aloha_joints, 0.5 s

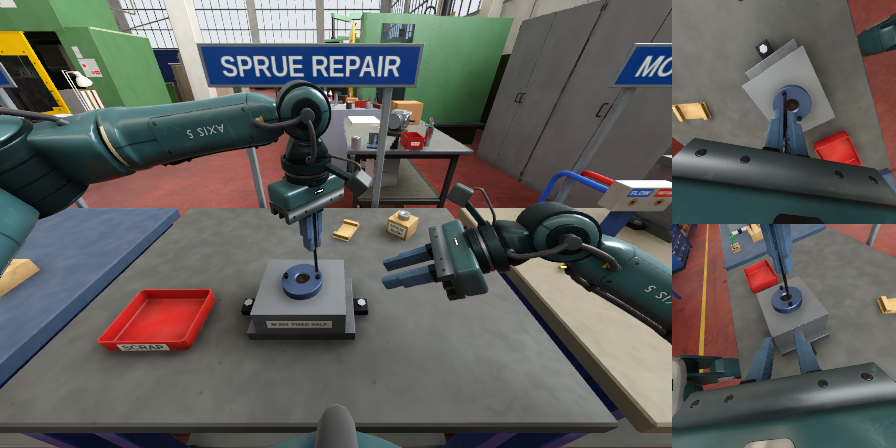R joints 48 61 -39 131 -80 57 -18, 374 -90 169, 19 82 -54, 97 -23 -1, 30. L joints 107 22 -88 96 -74 97 -59, 427 43 192, 1 1 -100, -72 70 0, 4. Torso joints 375. Base. Head 0 34. Camera 118 0 441, 82 0 -57, 0 -100 0
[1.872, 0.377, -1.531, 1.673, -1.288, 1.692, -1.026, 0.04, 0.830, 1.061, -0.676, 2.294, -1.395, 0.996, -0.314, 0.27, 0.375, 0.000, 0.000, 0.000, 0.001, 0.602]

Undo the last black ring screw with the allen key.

[1.856, 0.382, -1.560, 1.692, -1.305, 1.661, -0.857, 0.00, 0.831, 1.059, -0.677, 2.293, -1.396, 0.997, -0.314, 0.27, 0.375, 0.000, 0.000, 0.000, 0.003, 0.600]
